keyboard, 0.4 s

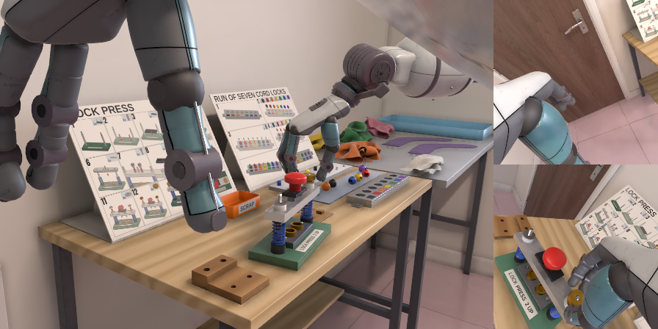R 137 249 929, 0 100 2, -100 0 -4, 31, tips 21 33 153, 34 84 155, 9 83 154. L -86 81 269, 0 100 0, 88 0 -47, 119, tips 22 14 152, 30 -130 154, 6 -130 154. Base. Camera 387, 0 24 97, 100 -2 0

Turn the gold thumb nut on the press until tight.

R> d1 w1 q29
